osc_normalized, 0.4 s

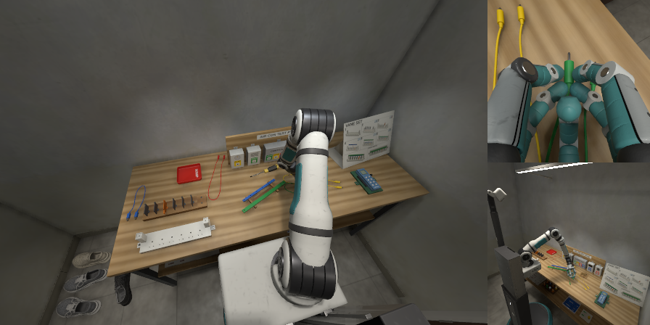R 428 -343 67, -39 -64 -66, -23 76 -61, 19, tips 0 -23 147, 19 -6 147, 6 6 144, 12 -17 94, -7 -5 144. Base. Head -14 49. Camera 19 166 878, 64 -16 -75, -24 -97 0

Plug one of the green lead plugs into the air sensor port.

[0.185, 0.314, 0.296, 0.002, 0.007, 0.650, 0.80, 0.000, 0.000, 0.000, 0.000, 0.000, 0.000, 0.000, 0.000, 0.000, 0.000, 0.000, 0.000, 0.000, 0.000, 0.000, 0.000, 0.000, 0.000, 0.000, 0.000]
